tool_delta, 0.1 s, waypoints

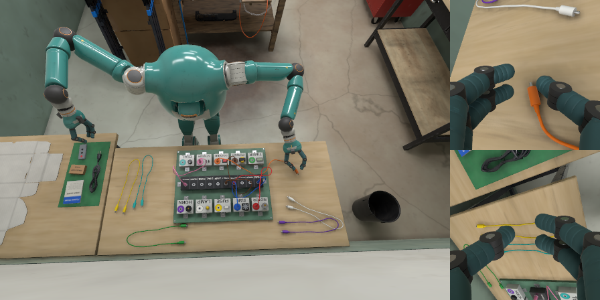R -649 895 428, 1 94 -33, 28 32 91, 19, tips 0 -19 146, 12 18 147, -12 18 147. L 371 1062 338, 33 59 -74, -91 42 -7, 21, tips 0 20 146, 12 -18 147, -12 -19 147. Base. Camera 1951, -1 93 38, 100 1 0

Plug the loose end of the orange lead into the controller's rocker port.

R499501500500500499501t500500500i500500500m500500500 L488503505500500502501t500500500i500500500m500500500 B500500500
